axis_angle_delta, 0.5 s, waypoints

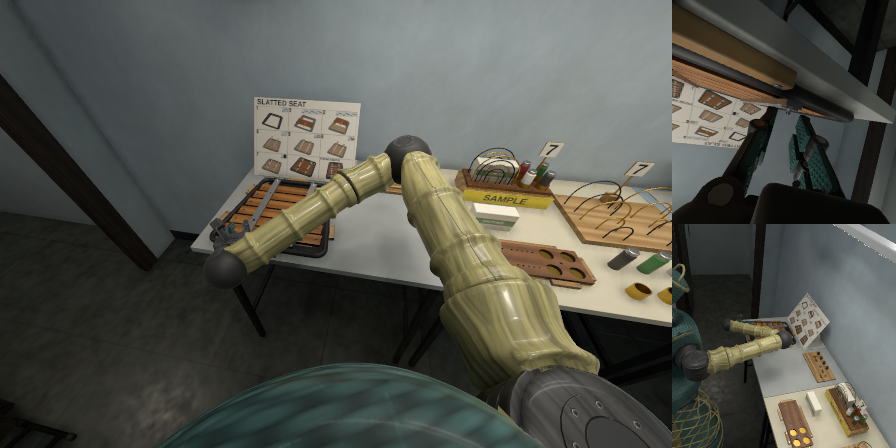R 700 92 57, 91 -5 -41, 6 100 0, 28. Base. Head -18 45. Camera 128 -26 592, 67 -22 -71, -31 -95 0

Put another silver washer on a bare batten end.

position: 1.5 -6.8 3.2; rotation: -0.02 -0.07 -1.00 5.2
base: 0.0 0.0 0.0
head: 0.1 0.0
